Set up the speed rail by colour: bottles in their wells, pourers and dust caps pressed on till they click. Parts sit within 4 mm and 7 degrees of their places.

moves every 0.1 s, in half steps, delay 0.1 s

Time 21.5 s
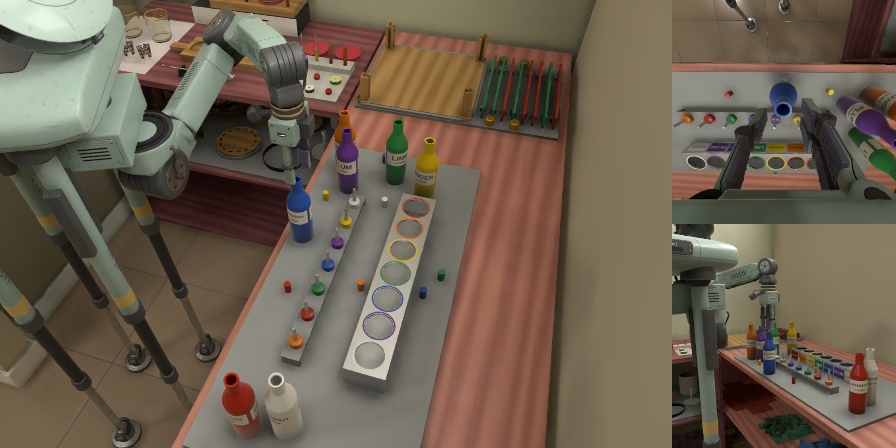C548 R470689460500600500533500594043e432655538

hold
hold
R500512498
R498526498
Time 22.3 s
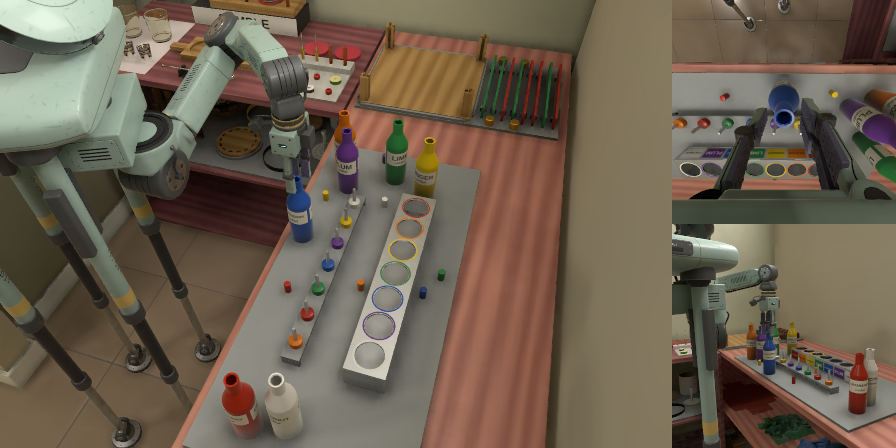C548 R469697460500600500533500594043e433658539

R500512500
hold
hold
hold
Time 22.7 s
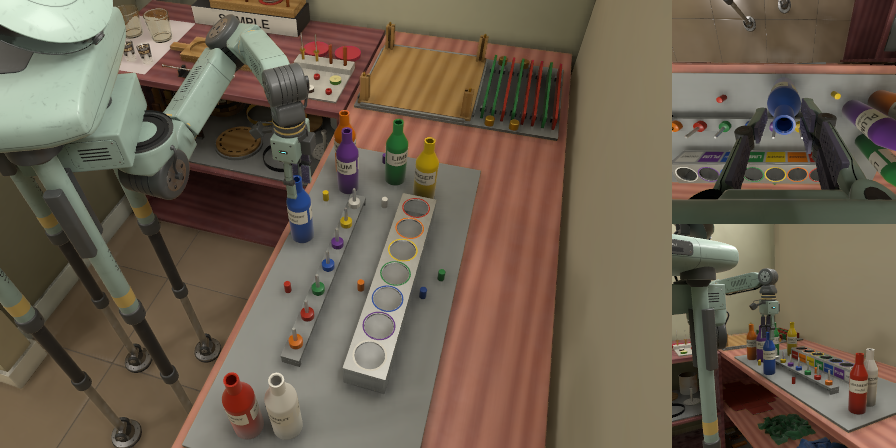C548 R469699460500600500533500594043e433659539

R500498500500500500460
R500498500500500500460
R500500500500500500460
R500500500500500500464
hold
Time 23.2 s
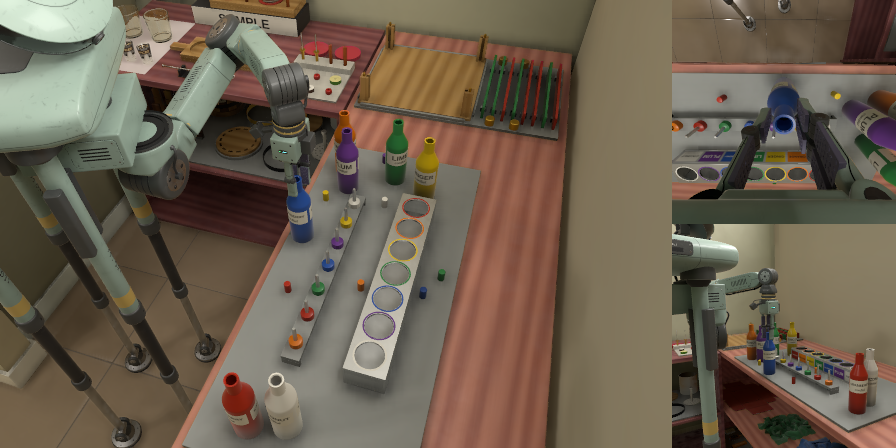C548 R469699460500600500533500594024e433659539

hold
hold
hold
hold
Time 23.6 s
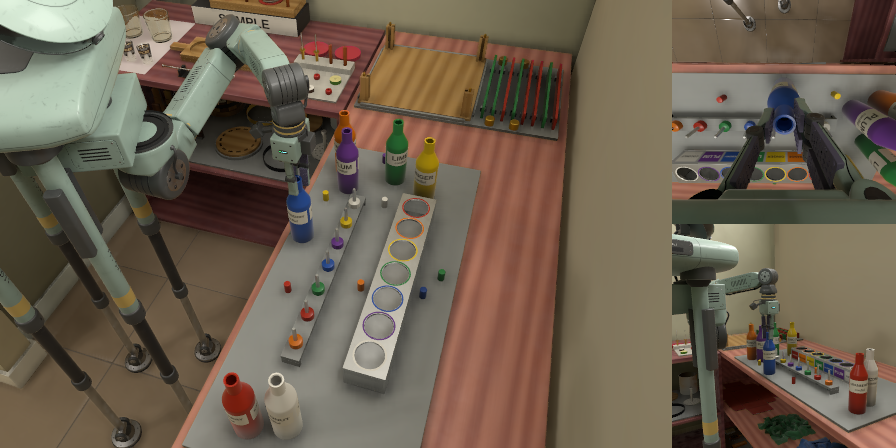C548 R469699460500600500533500594024e433659539

hold
R500482500
R502464498e498480494
R508444484e509464480
R515432466e525452465
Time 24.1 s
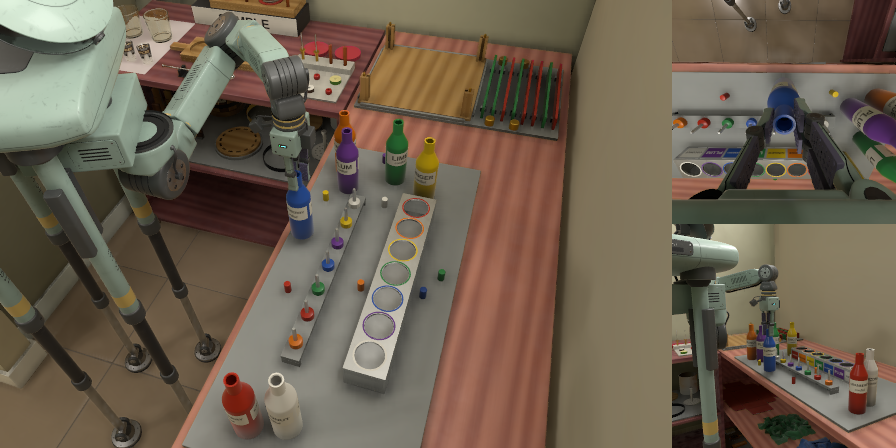C548 R470692458500600500533500594023e434655537

R526424445e540444449
R536426433e546442437
R546436425e550446426
R554450418e566470422
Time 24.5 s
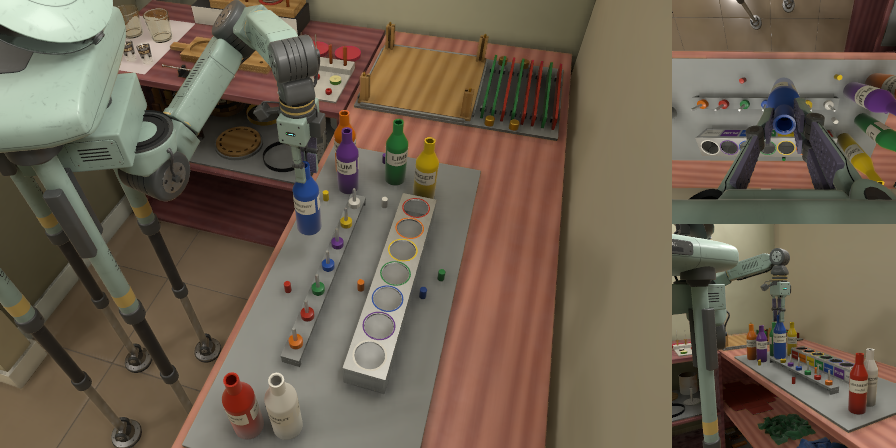C548 R478677445499600501533500594023e444643523

R561466414e580494418
R567486416
R571500414498500498500
R572512418
